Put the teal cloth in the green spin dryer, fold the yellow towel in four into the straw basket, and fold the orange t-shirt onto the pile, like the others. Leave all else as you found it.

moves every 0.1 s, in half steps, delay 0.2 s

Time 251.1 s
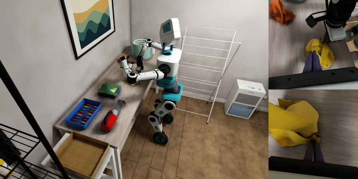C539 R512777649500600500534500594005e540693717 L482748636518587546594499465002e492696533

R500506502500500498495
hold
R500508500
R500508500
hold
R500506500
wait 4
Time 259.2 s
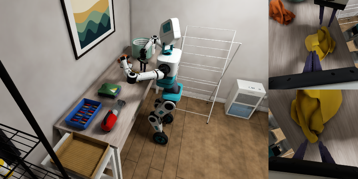C539 R523767673500600500433501574047e560691738 L482748636518587546594499465002e492696533

R496502502500468500497
R496502502500468500500
R496502502500466500496
R496500502500466502506
R496502504500468502500e502496500
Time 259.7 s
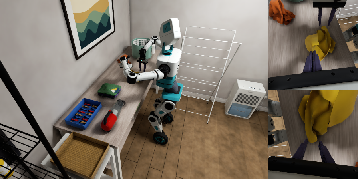C539 R522768674501600500413501550043e560692738 L482748636518587546594499465002e492696533

R498510504500474500500
R498518502500482500500
R500514500500490500500
hold
hold
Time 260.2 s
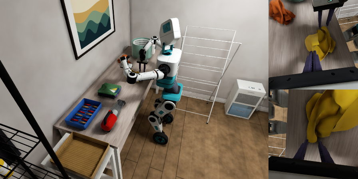C539 R521770674500600499405500530043e560693738 L482748636518587546594499465002e492696533

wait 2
R498508500
R498516500
R498522500502502500500
R498524500
R498522500
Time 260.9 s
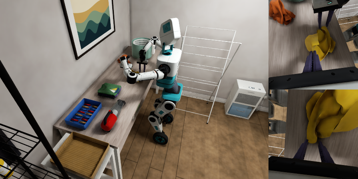C539 R521772674500600500405500531043e559694738 L482748636518587546594499465002e492696533

R498518502
R498510502
hold
hold
hold
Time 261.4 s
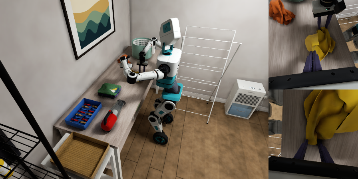C539 R520777675500600500405500531043e559696738 L482748636518587546594499465002e492696533

R500502500
R500504500
R500506500
R500506500500500500491
hold
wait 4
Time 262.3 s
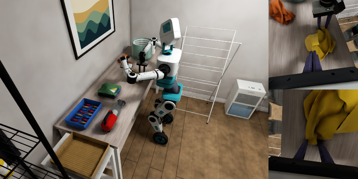C539 R520777675500600500405500531039e558697738 L482748636518587546594499465002e492696533

R500506500500500500490
hold
hold
R500504500
R500504500502500502490
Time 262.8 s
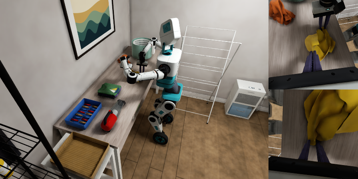C539 R521777674501600500405501531024e558697738 L482748636518587546594499465002e492696533

R500504500502500502490
R500506502
R500506502500500500500
R500506502500500500494
hold
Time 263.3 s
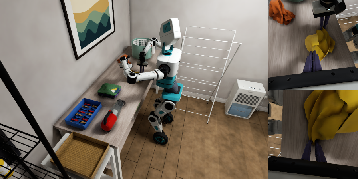C539 R521777674500600500405500531014e559697738 L482748636518587546594499465002e492696533

hold
hold
R502506500
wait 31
R502508500
hold
R502506500
hold
hold
hold
hold
hold
hold
hold
hold
hold
hold
hold
hold
hold
hold
hold
hold
hold
hold
hold
R502498500 L500496498
R502488500 L498492498
R500472500498500500495 L498484494
